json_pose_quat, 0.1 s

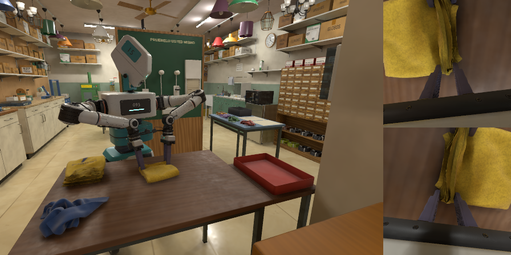R 335 -75 818, 18 9 -98, 97 -18 17, 36. L 373 74 819, 15 -15 -98, -97 18 -17, 29. Base. Camera 1298 -511 1306, -74 63 -24, 64 76 0
{"right": {"position": [0.335, -0.075, 0.818], "rotation": [0.024, 0.760, 0.641, 0.101], "gripper": 0.036}, "left": {"position": [0.373, 0.074, 0.819], "rotation": [0.008, -0.633, 0.767, -0.107], "gripper": 0.029}, "base": [0.000, 0.000, 0.000]}

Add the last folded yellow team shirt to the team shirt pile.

{"right": {"position": [0.340, -0.076, 0.817], "rotation": [0.033, 0.759, 0.641, 0.112], "gripper": 0.026}, "left": {"position": [0.376, 0.073, 0.819], "rotation": [0.013, -0.632, 0.766, -0.114], "gripper": 0.022}}
